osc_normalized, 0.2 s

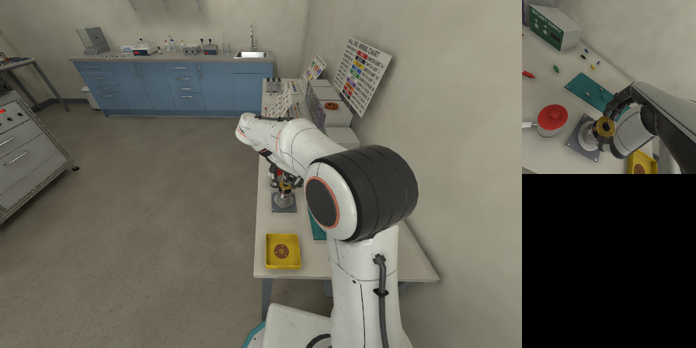R 579 200 128, 1 1 -100, 21 -98 0, 48, tips 21 30 177, 33 99 178, 9 100 178, -14 59 84, -31 58 76. Camera 22 176 682, 72 17 -68, 23 -97 0

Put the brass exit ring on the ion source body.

[0.002, -0.004, -0.016, 0.000, 0.000, 0.000, 0.51, 0.000, 0.000, 0.000, 0.000, 0.000, 0.000, 0.000, 0.000, 0.000, 0.000, 0.000, 0.000, 0.000, 0.000, 0.000]
